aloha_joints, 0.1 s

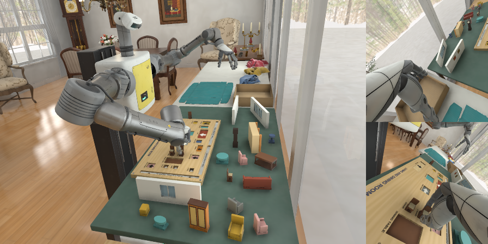R joints 67 93 -97 129 -61 31 113, 359 -234 46, 0 2 -100, 4 100 2, 6, tips 16 34 134, 18 64 135, 7 49 68, -11 47 60. L joints -5 81 34 115 99 -83 -8, 473 540 236, 0 0 -100, -87 50 0, 104, tips 9 10 133, 25 -112 135, 7 -113 135, -11 -113 131. Torso joints 639. Base. Camera 645 -1125 596, -26 87 -41, 96 25 -8
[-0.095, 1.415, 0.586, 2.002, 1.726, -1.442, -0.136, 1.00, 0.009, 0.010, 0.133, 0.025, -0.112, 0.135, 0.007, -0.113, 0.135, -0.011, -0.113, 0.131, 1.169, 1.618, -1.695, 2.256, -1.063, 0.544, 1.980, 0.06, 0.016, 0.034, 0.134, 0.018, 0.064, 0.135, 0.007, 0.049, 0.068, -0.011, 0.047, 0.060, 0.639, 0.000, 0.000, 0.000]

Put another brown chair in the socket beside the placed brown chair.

[-0.095, 1.415, 0.586, 2.002, 1.726, -1.442, -0.136, 1.00, 0.009, 0.010, 0.133, 0.025, -0.112, 0.135, 0.007, -0.113, 0.135, -0.011, -0.113, 0.131, 1.167, 1.618, -1.695, 2.255, -1.062, 0.543, 1.978, 0.00, 0.020, 0.061, 0.124, 0.022, 0.037, 0.123, 0.007, 0.049, 0.068, -0.011, 0.047, 0.060, 0.638, 0.000, 0.000, 0.000]
